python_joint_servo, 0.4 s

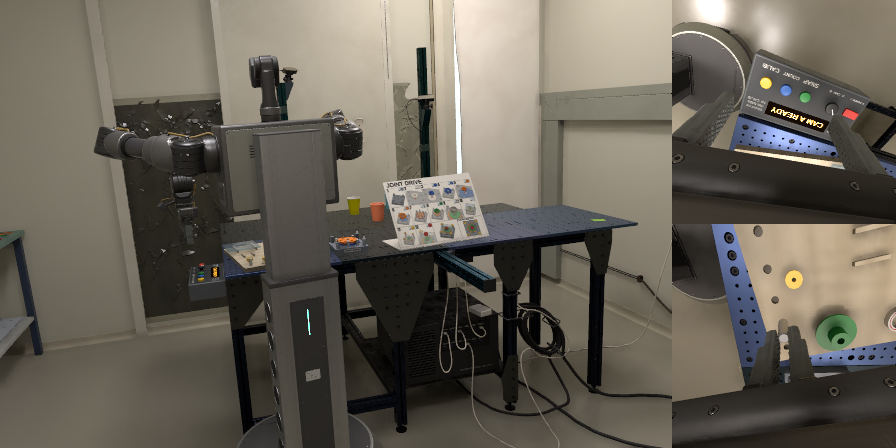R joints 100 19 -117 127 -66 -6 101, 394 -152 137, 0 0 -100, 100 7 0, 11. L joints 102 39 -117 128 -69 -4 85, 413 265 148, 0 0 -100, 100 0 0, 102. Torso joints 784. Base. Camera -1632 426 574, 92 -34 -20, -36 -93 -7
right.servo_j([1.750, 0.336, -2.034, 2.224, -1.150, -0.105, 1.757])
right.gripper.move(0.011)
left.servo_j([1.779, 0.689, -2.045, 2.229, -1.203, -0.076, 1.488])
left.gripper.move(0.102)
torso.move(0.784)
base.move(0.000, 0.000, 0.000)

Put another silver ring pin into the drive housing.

right.servo_j([1.763, 0.671, -2.077, 2.233, -1.180, -0.116, 1.433])
right.gripper.move(0.000)
left.servo_j([1.774, 0.689, -2.047, 2.228, -1.201, -0.081, 1.486])
torso.move(0.786)
